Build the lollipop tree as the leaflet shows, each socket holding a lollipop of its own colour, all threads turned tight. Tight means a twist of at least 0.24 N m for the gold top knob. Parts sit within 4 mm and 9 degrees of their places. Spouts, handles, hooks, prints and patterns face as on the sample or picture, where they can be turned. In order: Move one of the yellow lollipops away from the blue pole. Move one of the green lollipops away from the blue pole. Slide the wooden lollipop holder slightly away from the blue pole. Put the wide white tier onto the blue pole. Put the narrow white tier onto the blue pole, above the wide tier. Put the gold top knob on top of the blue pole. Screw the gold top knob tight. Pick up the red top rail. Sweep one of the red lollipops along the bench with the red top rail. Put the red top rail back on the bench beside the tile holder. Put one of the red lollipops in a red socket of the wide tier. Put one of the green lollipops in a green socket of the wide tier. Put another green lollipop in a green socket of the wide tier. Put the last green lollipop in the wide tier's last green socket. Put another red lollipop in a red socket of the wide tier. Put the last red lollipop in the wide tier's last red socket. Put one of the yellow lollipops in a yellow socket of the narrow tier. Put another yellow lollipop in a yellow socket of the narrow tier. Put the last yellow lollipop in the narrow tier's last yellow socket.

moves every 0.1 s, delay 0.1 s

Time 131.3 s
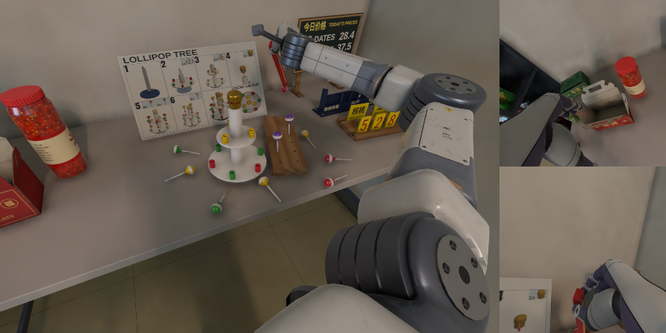C541 R521554458472563572531435569004t515535624i515563625m507545563r490543556l478542551e583547343 L380518310500600500574500433096t515512623i521394624m504394625r487393622l472396602e390512222 E452542

R502512529
R504509523500500500500
R504506517
R502502510
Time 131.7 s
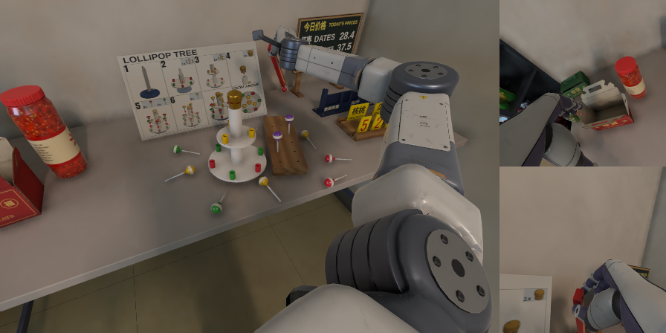C541 R522558469472564572531435569004t515535624i515563625m507545563r490543556l478542551e574544348 L380518310500600500574500433096t515512623i521394624m504394625r487393622l472396602e390512222 E452542

R501500503
hold
hold
hold
